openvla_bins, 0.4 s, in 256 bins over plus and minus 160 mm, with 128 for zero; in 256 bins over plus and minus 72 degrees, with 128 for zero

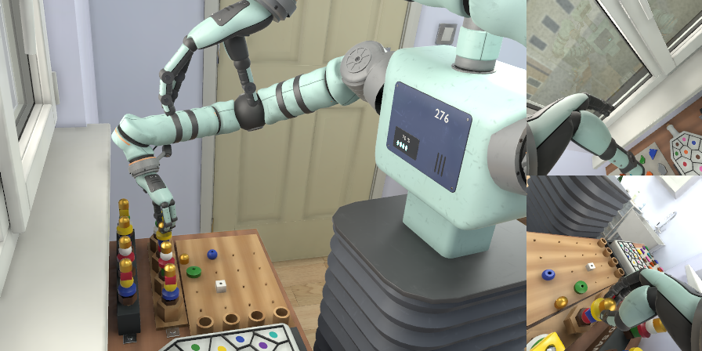R -217 106 1043, -7 89 45, 61 40 -69, 15, tips 12 26 104, 21 54 105, 5 53 105. L -58 -85 548, -8 89 45, 93 -11 36, 81, tips 13 10 103, 18 -89 104, 3 -90 105. Base. Camera 705, 8 -89 -45

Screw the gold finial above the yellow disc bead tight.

128 128 129 123 199 164 0 128 127 129 127 127 128 128 128 128 128 128 128 128 128 128 255 128 128 128 128 128 128 128 128 128 128 128 128
